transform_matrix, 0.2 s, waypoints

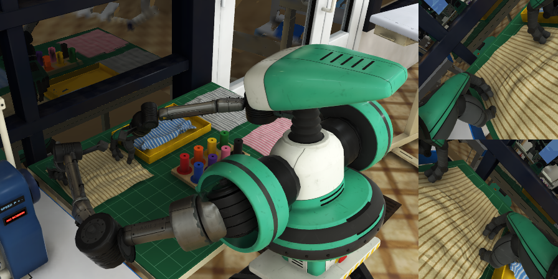R 673 78 815, -1 0 -100, 97 23 -1, 26, tips 15 27 124, 24 68 125, 6 68 125, -10 40 66, -21 39 59. L 670 277 815, 0 -1 -100, -98 21 0, 18, tips 15 -33 123, 23 -66 124, 6 -66 124, -10 -40 63, -21 -39 56. Base. Camera -402 762 1764, 58 -58 -57, -69 -73 4
right matrix: -0.228 0.974 -0.008 0.673 0.974 0.228 -0.005 0.078 -0.003 -0.009 -1.000 0.815; gripper: 0.026; thumb: 0.015 0.027 0.124; index: 0.024 0.068 0.125; middle: 0.006 0.068 0.125; ring: -0.010 0.040 0.066; little: -0.021 0.039 0.059
left matrix: -0.207 -0.978 0.001 0.670 -0.978 0.207 -0.005 0.277 0.005 -0.002 -1.000 0.815; gripper: 0.018; thumb: 0.015 -0.033 0.123; index: 0.023 -0.066 0.124; middle: 0.006 -0.066 0.124; ring: -0.010 -0.040 0.063; little: -0.021 -0.039 0.056
base: 0.000 0.000 0.000

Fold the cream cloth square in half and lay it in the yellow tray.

right matrix: -0.228 0.974 -0.009 0.673 0.974 0.228 -0.005 0.079 -0.003 -0.010 -1.000 0.814; gripper: 0.027; little: -0.021 0.039 0.060
left matrix: -0.207 -0.978 0.024 0.670 -0.978 0.207 -0.008 0.277 0.003 -0.025 -1.000 0.819; gripper: 0.044; thumb: 0.015 -0.016 0.125; index: 0.024 -0.078 0.125; middle: 0.006 -0.079 0.125; ring: -0.010 -0.040 0.065; little: -0.021 -0.040 0.058
